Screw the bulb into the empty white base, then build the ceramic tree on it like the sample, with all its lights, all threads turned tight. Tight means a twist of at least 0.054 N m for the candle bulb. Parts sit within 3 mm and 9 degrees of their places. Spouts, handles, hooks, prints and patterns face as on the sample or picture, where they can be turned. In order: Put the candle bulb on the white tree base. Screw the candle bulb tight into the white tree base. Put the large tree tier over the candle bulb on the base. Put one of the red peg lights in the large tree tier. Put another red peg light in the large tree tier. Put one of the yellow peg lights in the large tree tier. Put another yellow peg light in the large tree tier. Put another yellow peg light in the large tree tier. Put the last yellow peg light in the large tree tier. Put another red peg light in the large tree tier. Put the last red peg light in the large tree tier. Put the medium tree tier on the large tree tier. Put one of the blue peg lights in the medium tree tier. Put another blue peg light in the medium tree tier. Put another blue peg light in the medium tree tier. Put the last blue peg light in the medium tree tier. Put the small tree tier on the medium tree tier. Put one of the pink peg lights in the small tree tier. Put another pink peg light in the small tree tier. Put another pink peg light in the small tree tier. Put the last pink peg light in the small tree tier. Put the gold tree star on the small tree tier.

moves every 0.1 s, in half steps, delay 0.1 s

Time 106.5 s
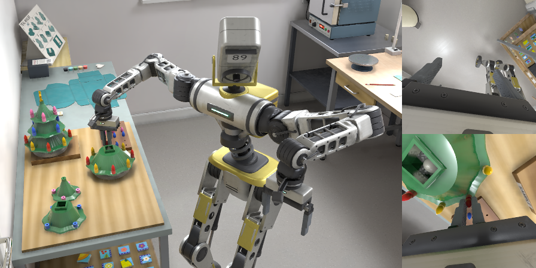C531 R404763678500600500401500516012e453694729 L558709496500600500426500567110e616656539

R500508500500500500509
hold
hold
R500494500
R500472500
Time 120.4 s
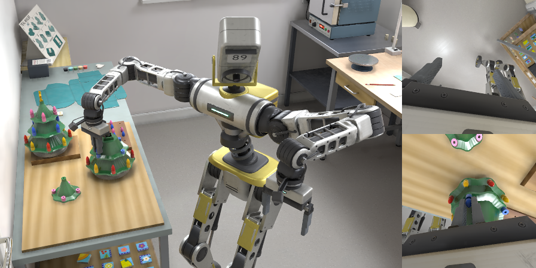C531 R403748642500600500422500562012e429689709 L558709496500600500426500567110e616656539

hold
R500502500
R500506500
R500508500500500500510
R500506500500500500509
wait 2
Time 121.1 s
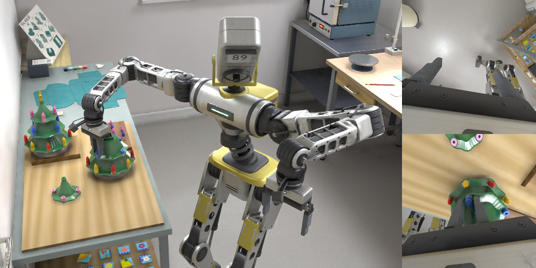C531 R403749642500600500422500562021e429689709 L558709496500600500426500567110e616656539

R500496500
R500476500
R500450504
R501428518
R502420536
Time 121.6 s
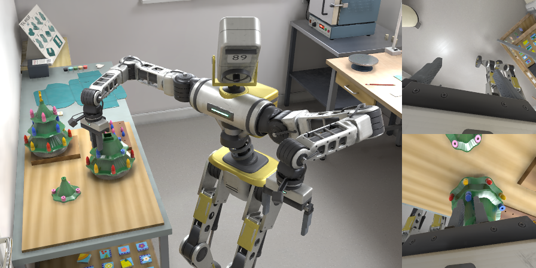C531 R403742643500600500422500562021e429689709 L558709496500600500426500567110e616656539

R502444566e537506543
R502478590e554514556 Le500504500
R503506600500502500500e566516557
R503520598e570512555
R505526601e575514549
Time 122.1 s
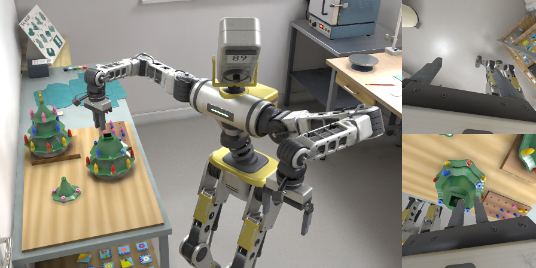C531 R403733664500600499422500563021e441691721 L558708496500600500426500567110e616657539

R503526600502502500500
R503526600
R503526600
R503526598
R503530596e555508518
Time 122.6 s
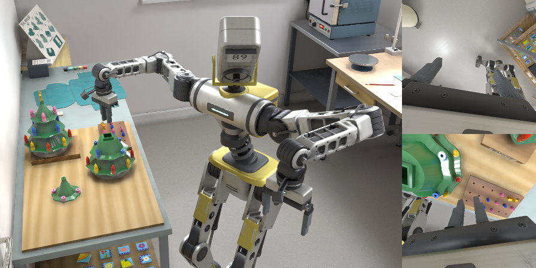C531 R404740691500600500423500564021e461693733 L558709496500600500426500567110e616656539

R502542590e547510513
R503558580500502500500e538512509
R502576562e522512503
R501586540e510512501
R501576520e500514498
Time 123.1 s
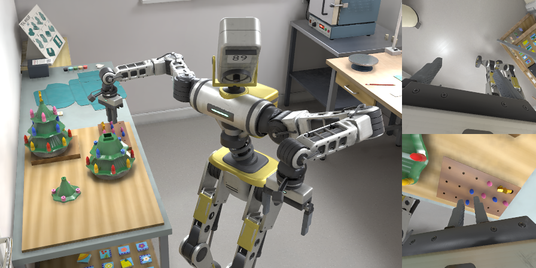C531 R405756712500600500423500564021e472696736 L558708496500600500426500567110e616657539

R500558506e496512498
R500532500
hold
hold
hold
R500522500
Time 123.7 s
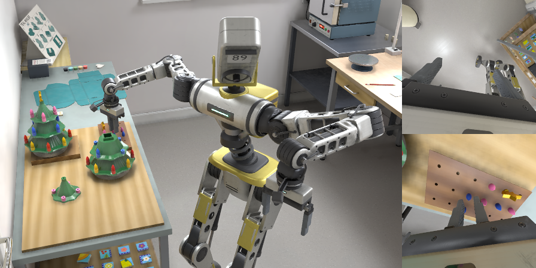C531 R405767714500600500423500564021e472698736 L558709496500600500426500567110e616657539

R500540500
R500536498
R500520498
hold
hold
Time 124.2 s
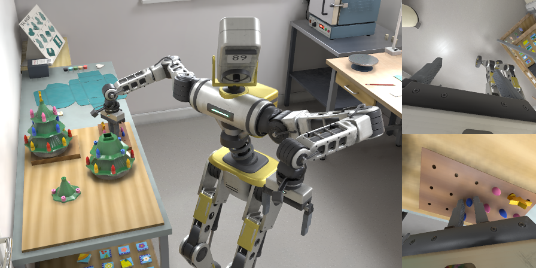C531 R405774714500600500423500564021e471699735 L558709496500600500426500567110e616657539

R498500500500500500479
hold
R500500500
hold
R500496500
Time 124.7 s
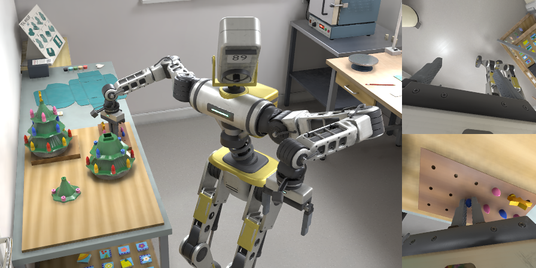C531 R405774714500600500423500564012e471699735 L558709496500600500426500567110e616657539

R500474498e508498503
R503450492e510496503
R512434467e508490503
R520430441e506490502
R525436424500498498500
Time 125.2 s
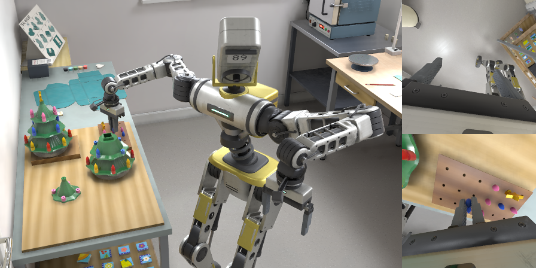C531 R406762709500600500423500564012e473698736 L558708496500600500426500567110e616657539

R526444416
R528450412500498500500e476496494
R528452410e468502492
R528454410
R528460412498498498500
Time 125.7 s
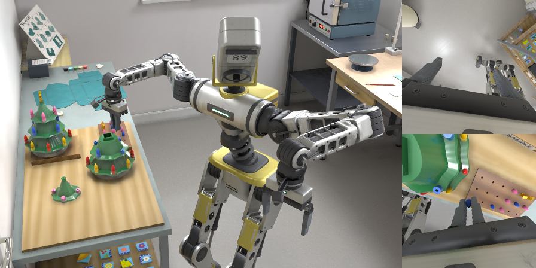C531 R414747685499600500423499563012e468696735 L558708496500600500426500567110e616657539

R523478429
R515496451
R508502476500500500500
R503502492
hold
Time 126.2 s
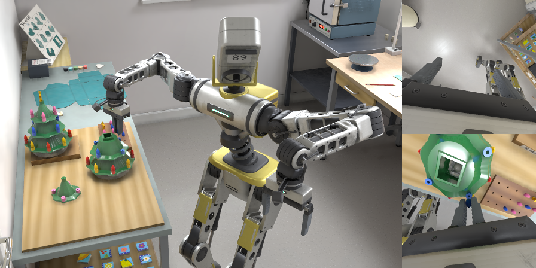C531 R418744672500600500422500563012e458694731 L558709496500600500426500567110e616657539

hold
R500510502
R500518502
R500520502e502506500
R498518500
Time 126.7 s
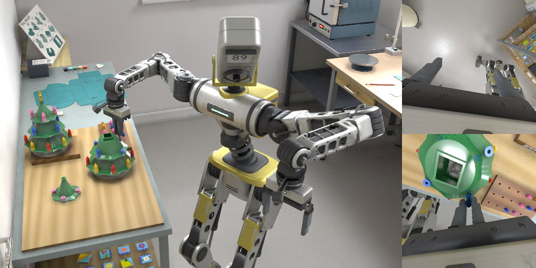C531 R419746672500600500422500563012e458694732 L558709496500600500426500567110e616657539

hold
R500502500
hold
hold
R500506500
R500510500500500500510
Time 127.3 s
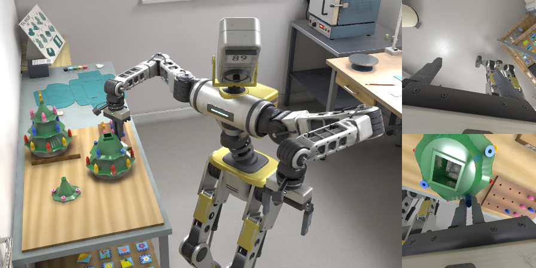C531 R418748672500600500422500563012e458694732 L558708496500600500426500567110e616657539

R500506500500500500509
R500502500
hold
R500496500
R500478500
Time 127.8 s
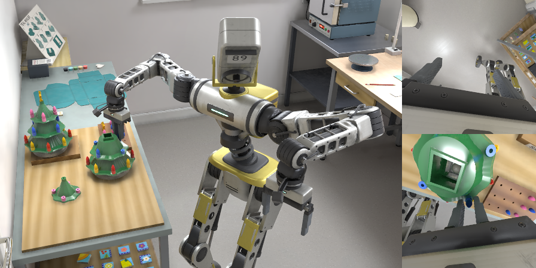C531 R418749672500600500422500563021e458694732 L558709496500600500426500567110e616657539

R500458506
R498454530500510500500
R494464558500520500500e541512515
R493496576500526500500e557514518
R492528584500528500500e563512516
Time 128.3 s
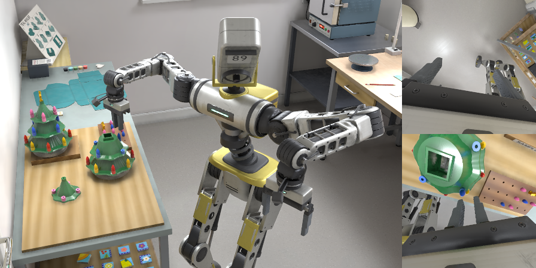C531 R418740678500600500427500568021e463695733 L558709496500600500426500567110e616657539

R492546586500528500500
R492548584500528500500
R494548582502528500500
R494552582502526500500e534512502
R493556578500526500500e530516502
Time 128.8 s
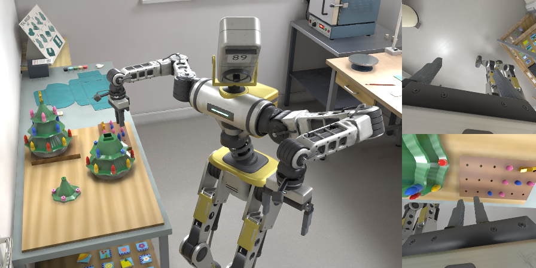C531 R416751701500600500447500585021e478697737 L558709496500600500426500567110e616657539

R493560570500524500500e518516499
R497554548502516500500
R498544526500508502500
R499526510
hold
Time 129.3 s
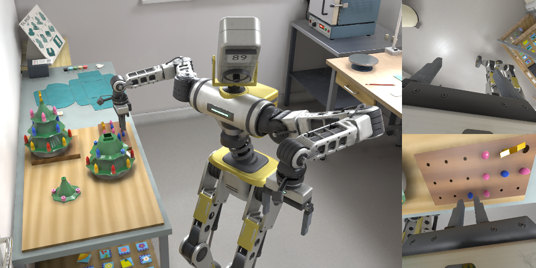C531 R414766716500600500463500593021e483701737 L558708496500600500426500567110e616657539

R498500500502500500500
hold
hold
R500520500
R502540500
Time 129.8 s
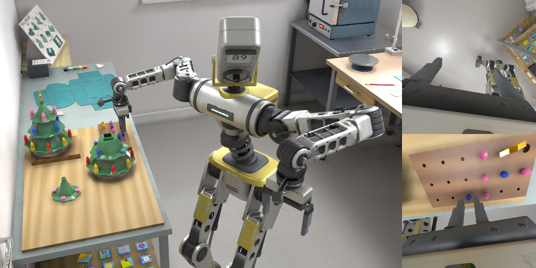C531 R414767717500600500464500593021e483701737 L558709496500600500426500567110e616657539

R500536500e494492502
R500520500e492486501
Re498488502
hold
R500500500
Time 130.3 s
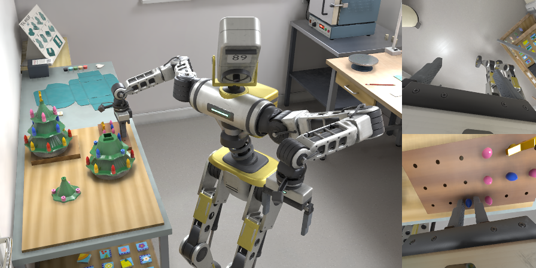C531 R414774717500600500464500593021e481699737 L558708496500600500426500567110e616657539

R500500500500500500479
hold
hold
hold
R500496500
R500474498
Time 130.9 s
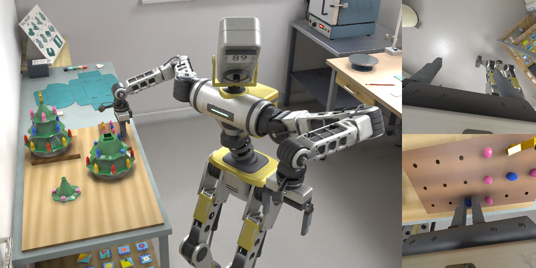C531 R414774717500600500463500593012e481699737 L558709496500600500426500567110e616657539

R500446494500502500500
R504426474500508500500e508484503
R509418451500514498500e502486502
R511426431500518498500e490488501
R512440417500522500500e476494498
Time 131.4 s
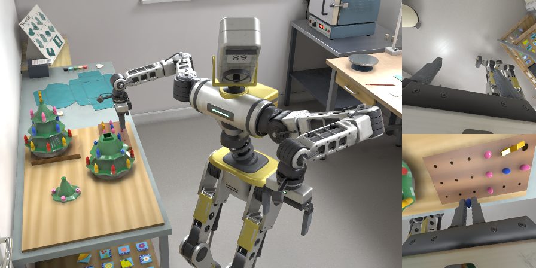C531 R415759711500600500469500595012e482696737 L558708496500600500426500567110e616657539

R514448407498526500500e466500496
R515452403498526500500e454500493
R515454403500526500500e443498490
R515456403500528498500
R516456405498528498500
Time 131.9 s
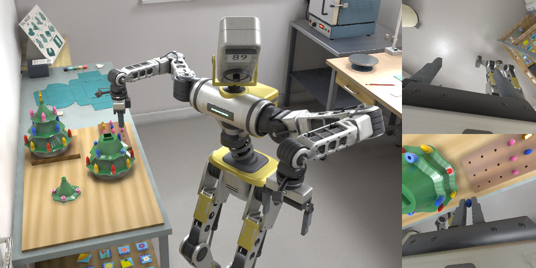C531 R419744686499600501491499600012e472694736 L558708496500600500426500567110e616656539

R516456405498528500500
R515458403500528500500
R515466403500526500500
R514500409498524500500
R513536423498522500500
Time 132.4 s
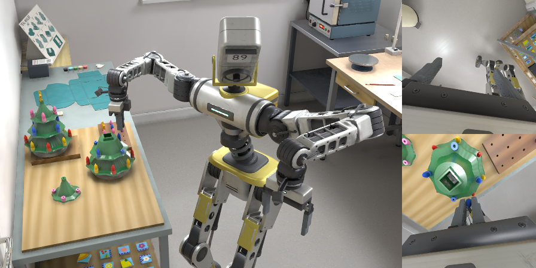C531 R423733660500600501516499599012e448691726 L558709496500600500426500567110e616656539

R507554452498516500500
R501554482
R500534498
R500510502500500500500
R500500500
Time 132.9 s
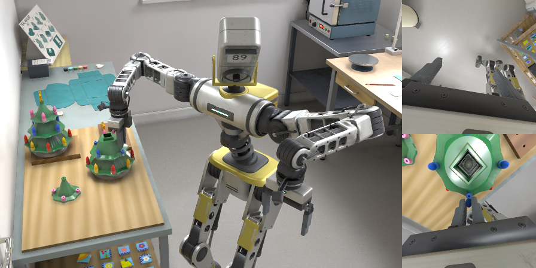C531 R425744649500600500527500596012e439689720 L558708496500600500426500567110e616656539

hold
R500502500
R500510500
R500518500
R500520500
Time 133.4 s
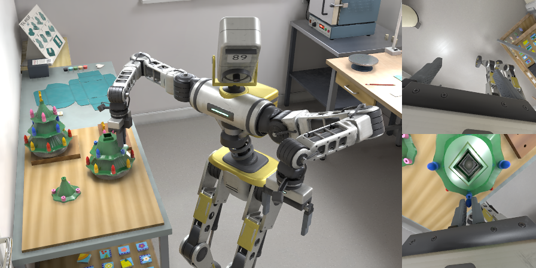C531 R425744649500600500527500596012e439689720 L558709496500600500426500567110e616656539

R500516500e500506500
R500510500e500506500
Re500502500
hold
hold
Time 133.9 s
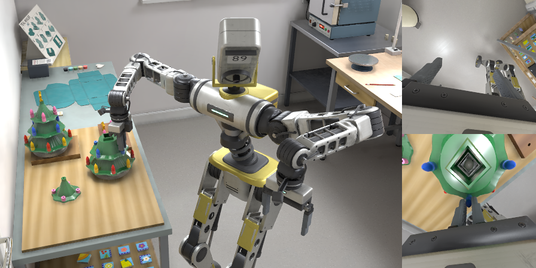C531 R425748649500600500527500596012e439690719 L558708496500600500426500567110e615657539

R500504500
R500510500500500500510
R500508500500500500509
hold
hold
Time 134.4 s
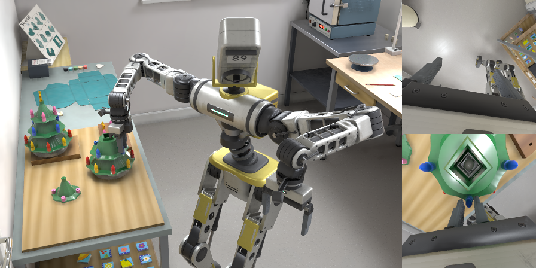C531 R425749649500600500527500596021e439689719 L558709496500600500426500567110e616657539

R500494500
R500470500
R498444504
R495422520
R487418539e527510518
R479452567e548516533
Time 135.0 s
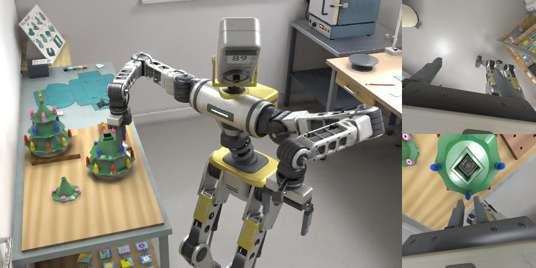C531 R425738650500600500527500596021e440689721 L558709496500600500426500567110e616657539

R472494590
R469524602
R469538602
R469542598e570510529
R469542598e563512522
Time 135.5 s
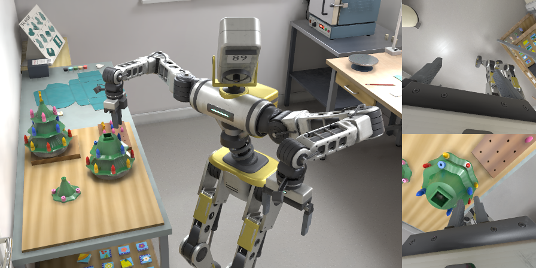C531 R417737674500600500527500596021e459692732 L558709496500600500426500567110e616657539

R469542598e553510516
R469542598
R469544598
R469542598e524502506
R469542598e514506503
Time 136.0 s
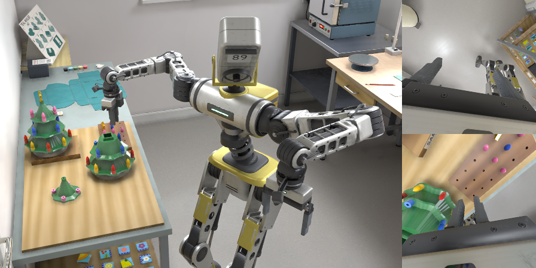C531 R409748701500600500528500596021e472694736 L558709496500600500426500567110e616657539

R469542598e504508500
R469546596502498500500e494510498
R472548588e484514495
R477548569
R485544543
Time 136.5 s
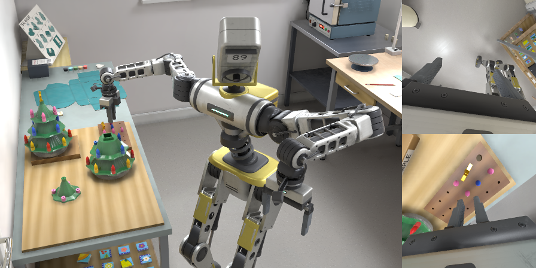C531 R401761727501600500527500596021e472697736 L558708496500600500426500567110e616656539

R491526519
hold
hold
hold
R500522500e500516500 Le498508502
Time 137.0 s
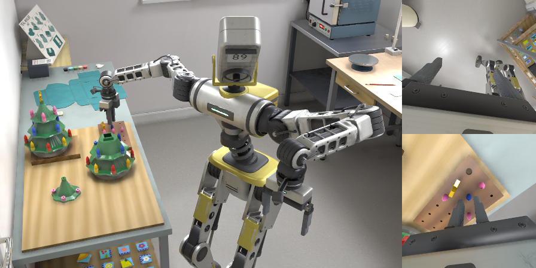C531 R399767733500600500527500596021e469698735 L558709496500600500426500567110e616656539

R500542500
R500534500
R500518498
hold
R500502500
